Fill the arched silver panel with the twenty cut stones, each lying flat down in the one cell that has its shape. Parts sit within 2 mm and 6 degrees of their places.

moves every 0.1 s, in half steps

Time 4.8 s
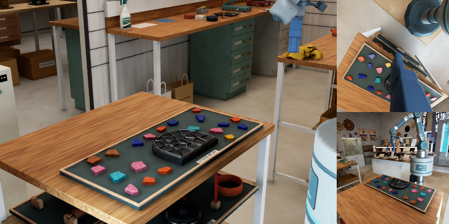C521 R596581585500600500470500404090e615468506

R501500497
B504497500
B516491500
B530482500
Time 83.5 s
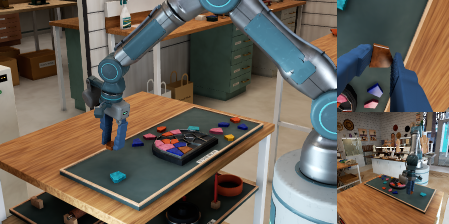C521 R453647557485598512423480560037e536528520

R630500522
R630502522
R630500522
R630500522
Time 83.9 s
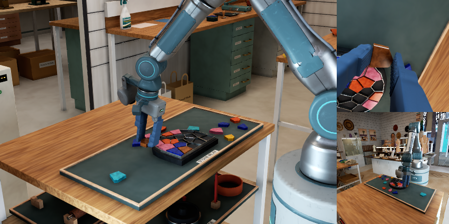C521 R479647562485598512423480560037e550517522

R630500522502500499500
R629502524
R626502523
R606508519
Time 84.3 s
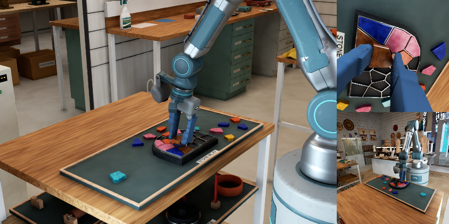C521 R505647567484598512423480560037e565509523

R581514512
R544514505502502499500
R516506500
hold
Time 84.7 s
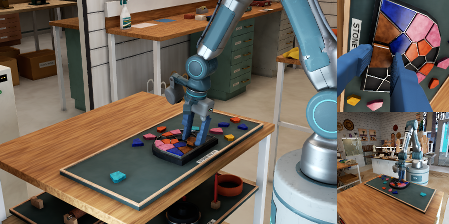C521 R513649569485598513423480560037e569508524

hold
R502508499
R502514499
R502514499
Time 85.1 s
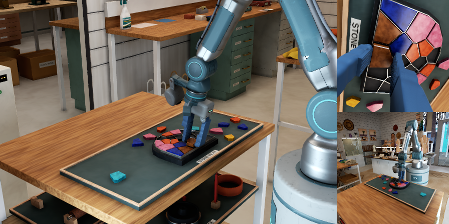C521 R513651569485598513423480560037e568508525

R502510496
R502508496
R502508496
hold
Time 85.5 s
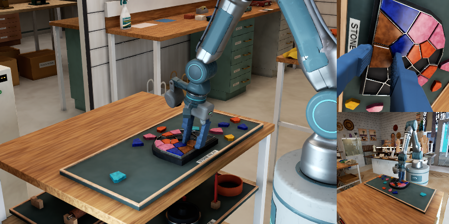C521 R513652569485598513423480560037e567509526

hold
hold
R502502496500500500510
R502502496500500500506
hold
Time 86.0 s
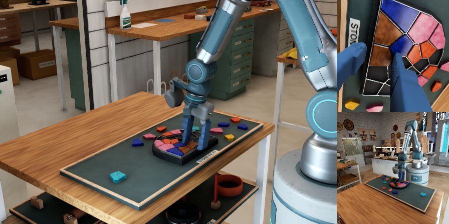C521 R513652569485598513423480560047e567509526

hold
hold
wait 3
R499500498
R497498500
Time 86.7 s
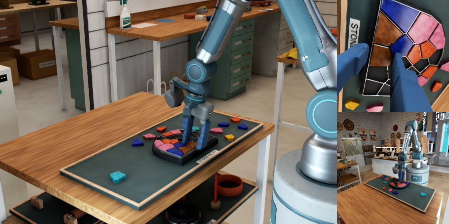C521 R513652569485598513423480560043e567509526

R497488500
R501478502500502500500
R515470514500510500500
R531474532499524498500
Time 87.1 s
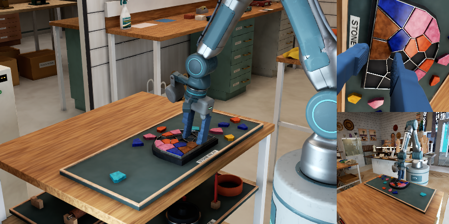C521 R514647571485598513426480564043e569508525

R553484563499544499500
R570496589497562497500
R579500605495570496500
R579500606495572497500
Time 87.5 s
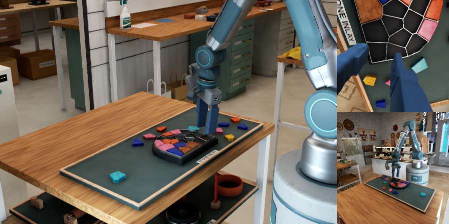C521 R527646590493599514459484590043e574508531

R580500606497572496500
R579506601497570497500
R568522586498560498500
R551538563498546498500
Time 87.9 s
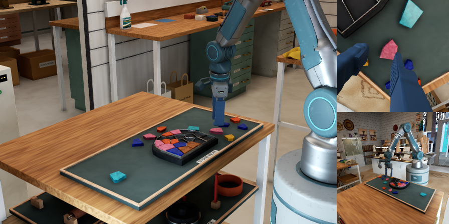C521 R541649609500599512502488599043e577512542

R528532534500526498500
hold
hold
hold
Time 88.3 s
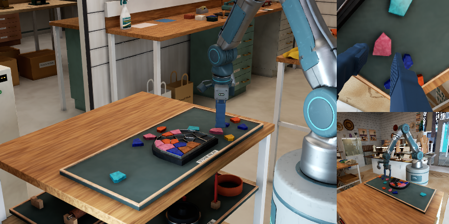C521 R544651612501599512509488599043e577515547

hold
R502518498
R501532496
R501538496
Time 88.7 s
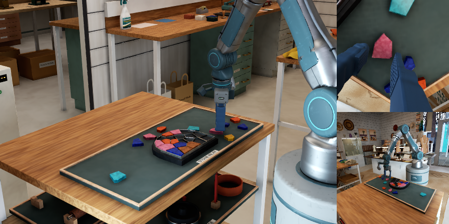C521 R544655612502599512509488599043e576516549

R502528498
R502518498
R502512498
hold
